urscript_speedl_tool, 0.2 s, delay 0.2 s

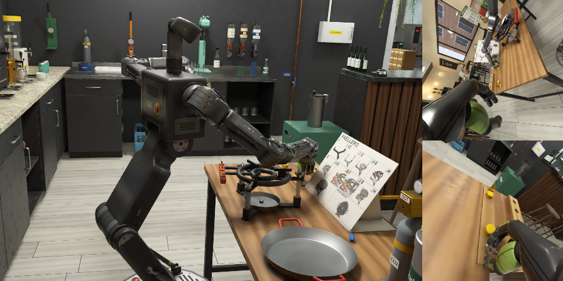R 451 712 1824, -1 100 -1, 23 1 97, 23, tips 15 28 124, 23 66 125, 6 66 125, -10 41 66, -22 39 59. L -16 424 2236, 39 91 18, -61 10 79, 26, tips 16 -26 125, 24 -67 125, 6 -67 125, -10 -40 66, -21 -39 60. Base. Camera 734, 1 28 96, 100 -5 0

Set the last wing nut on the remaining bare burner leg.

speedl(in_tool([0.001, 0.001, -0.001, 0.00, 0.00, 0.02]), a=5) # right
rq_move(220) # right
set_thumb([0.001, 0.029, 0.000]) # right
set_index([0.000, -0.026, 0.000]) # right
set_middle([0.001, -0.027, 0.003]) # right
set_ring([0.000, 0.000, 0.000]) # right
set_little([0.000, 0.000, 0.000]) # right
speedl(in_tool([0.000, 0.000, 0.000, 0.00, 0.00, 0.00]), a=5) # left
rq_move(185) # left
set_thumb([0.000, 0.000, 0.000]) # left
set_index([0.000, 0.000, 0.000]) # left
set_middle([0.000, 0.000, 0.000]) # left
set_ring([0.000, 0.000, 0.000]) # left
set_little([0.000, 0.000, 0.000]) # left
set_base([0.000, 0.000, 0.00])
